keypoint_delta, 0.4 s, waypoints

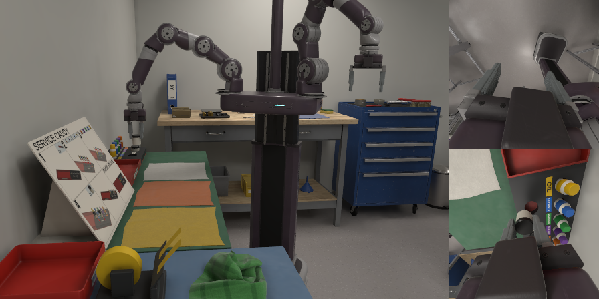R -401 314 1626, 1 100 0, -99 1 -12, 37. L 526 76 1365, 1 100 0, -93 1 36, 94. Base. Camera 431, 0 22 97, 100 -1 0

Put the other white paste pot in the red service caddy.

R479529500492501498504500500 L500500500 B500500500
